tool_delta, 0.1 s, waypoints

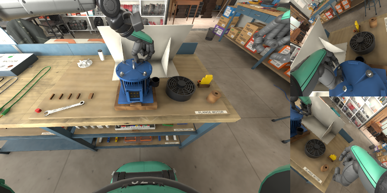R 321 135 247, 0 100 1, -21 -1 98, 11, tips 17 28 106, 18 65 107, 7 43 74, -10 40 66, -21 39 60. L -4 232 379, 0 100 0, -78 0 -63, 2, tips 17 -34 107, 19 -58 108, 6 -43 74, -10 -40 66, -21 -39 60. Base. Head -2 43. Camera 411, 0 78 63, 100 0 0

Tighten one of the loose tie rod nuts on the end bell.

R500500500500500499499t500500500i500500500m500500500r500500500l501500500 L500500500500500510498t500497499i500501499m500500500r500500499l500500499 B500500500
